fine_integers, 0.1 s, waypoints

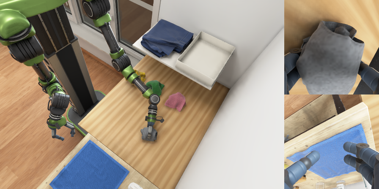R 376 -362 231, 41 -11 -91, 33 94 4, 37, tips 0 -27 146, 12 27 146, -12 27 146. L 692 13 37, 31 -49 -81, 42 -70 58, 55, tips 0 37 147, 12 -35 148, -12 -35 148. Base. Camera 870 -376 1241, -30 43 -85, 77 64 5
37577,-36223,23106,4719,26688,-500,3714,0,-2750,14556,1152,2675,14615,-1151,2675,14630,69188,1345,3746,24423,6876,2282,5479,0,3684,14676,1151,-3526,14795,-1152,-3484,14779,0,0,0

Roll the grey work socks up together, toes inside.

37592,-36203,23107,4807,26587,-485,3793,0,-2774,14548,1152,2686,14609,-1152,2664,14624,68768,2029,3840,25515,7168,1959,9075,0,5318,14510,1152,-5583,14634,-1152,-5576,14621,-61,-41,0
